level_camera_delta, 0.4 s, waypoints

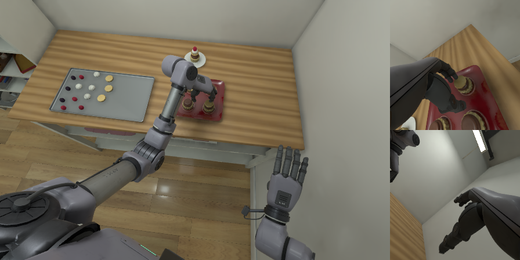R 272 521 91, 44 43 79, -7 -86 51, 96, tips 15 -12 123, 26 105 124, 5 106 125, -16 106 122, -40 102 103. L 36 639 399, 0 100 0, -99 0 -10, 57, tips 15 -10 124, 24 -82 125, 5 -82 125, -11 -40 64, -27 -37 58. Base. Camera 1525, 0 93 36, 100 0 0

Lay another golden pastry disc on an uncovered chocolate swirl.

R499500500500500500500i500500500m500500500r500500500 L353499515499491500501t500501500i500499500m500499500r500500502l500500501 B500500500
